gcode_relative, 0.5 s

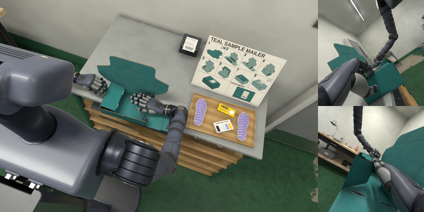R 432 -111 831, -10 63 -77, 7 78 63, 28, tips 51 105 74, 27 144 97, 4 153 102, -18 145 97, -40 122 86. L 425 116 899, 1 -75 -67, -1 67 -75, 37, tips 15 -22 124, 21 -76 126, 4 -73 126, -13 -72 122, -28 -74 109. Base. Camera -39 -268 1856, 46 7 -88, 32 -94 10

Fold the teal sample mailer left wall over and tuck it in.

T1 G91 G1 X0.0 Y0.0 Z0.0 A0.0 B0.0 C0.0 S28.9
T2 G91 G1 X-1.8 Y-4.2 Z2.9 A-11.3 B-0.3 C1.2 S35.1
T2 M100 (index) 0.0 3.1 0.0
T2 M100 (middle) 0.0 2.4 -1.1
